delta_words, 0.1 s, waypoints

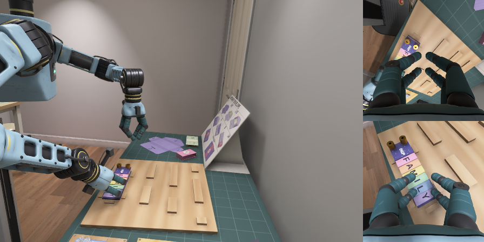R -192 436 654, 30 69 66, 89 5 -46, 29, tips 19 -22 131, 19 23 131, -19 23 131, -19 -22 131. L -162 315 813, 4 100 -2, 81 -2 58, 7, tips 19 11 131, 19 -12 131, -19 -12 131, -19 11 131. Base. Camera 481, 2 29 96, 100 -7 0

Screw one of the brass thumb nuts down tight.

R down 5 near 1 tipaway 0 open 1i500500500m500499500r500499501 L left 25 down 54 near 19 tipnear 9 ccw 25 tipright 8 close 1t500500499i500500500m500500500r500500500 B500500500
